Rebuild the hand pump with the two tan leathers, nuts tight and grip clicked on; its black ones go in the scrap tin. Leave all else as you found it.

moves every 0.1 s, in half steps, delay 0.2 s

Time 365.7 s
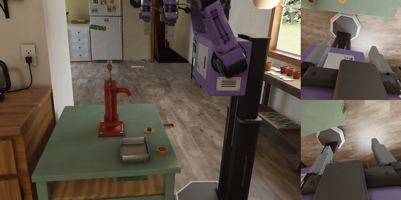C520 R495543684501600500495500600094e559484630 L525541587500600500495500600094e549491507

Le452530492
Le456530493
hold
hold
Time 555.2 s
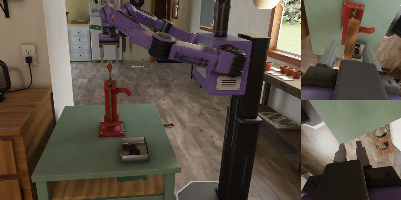C520 R470562627500600499401500515026e525533685 L454564567499600501599501513060e513536513

L565492389
L571506385499500497500
L573512383
L575518386
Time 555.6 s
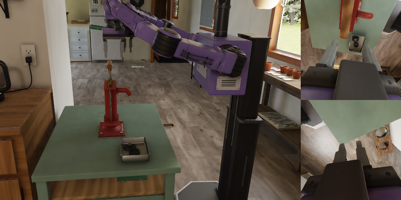C520 R470562627500600499401500515026e525533685 L462557553498600501599502513060e517532496

L575518386e567518383
L574520388e570524393
L570520393499500496500
L559518408
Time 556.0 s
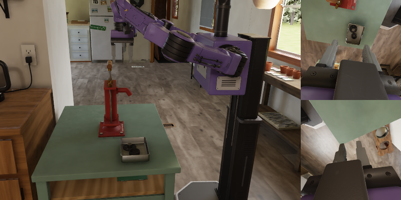C520 R470562627500600499401500515026e525533685 L473559535498600500599502513060e526533476

L547514429
L530508455
hold
hold
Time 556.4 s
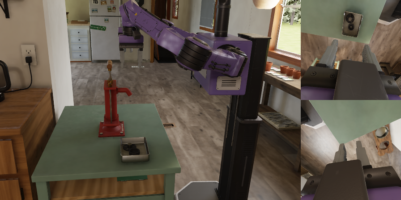C520 R471562626500600500401500515026e525533685 L483562520499600500599501513060e537537463

hold
hold
hold
hold
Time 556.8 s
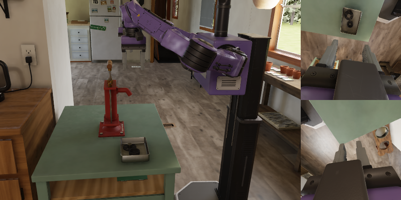C520 R470562627500600500401500515026e525533685 L485562517500600500599500513060e540537461

hold
hold
hold
hold
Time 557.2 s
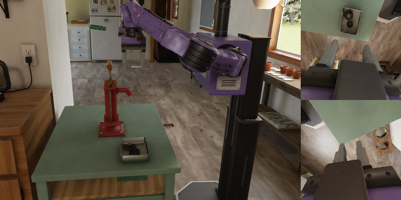C520 R470562627500600500401500515026e525533685 L485562517500600500599500513060e540537461

hold
hold
hold
hold
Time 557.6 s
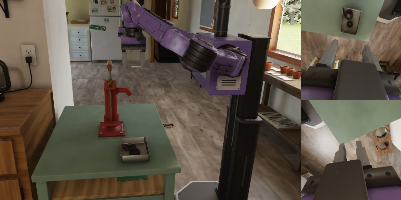C520 R470562627500600500401500515026e525533685 L485562517500600500599500513060e540537461

done
